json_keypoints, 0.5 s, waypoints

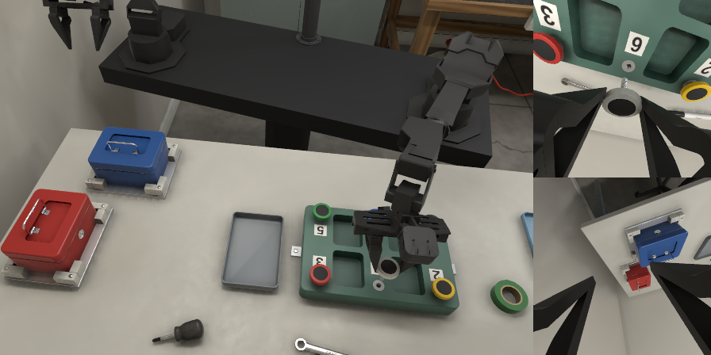R 395 -413 234, 53 13 -84, -16 99 5, 66. L 667 348 116, 39 8 -92, -22 98 -1, 39. Camera 1025 223 748, -60 -18 -78, -31 95 2
{"right": {"points": [331.3, -429.2, 334.3, 402.0, -455.4, 231.6, 387.9, -370.7, 236.3]}, "left": {"points": [621.2, 338.0, 226.0, 661.1, 376.2, 115.6, 673.9, 319.1, 115.9]}}

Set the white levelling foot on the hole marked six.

{"right": {"points": [331.1, -429.2, 334.3, 401.9, -455.4, 231.6, 387.9, -370.6, 236.3]}, "left": {"points": [622.0, 339.6, 210.5, 661.7, 373.0, 99.7, 672.7, 325.7, 100.0]}}
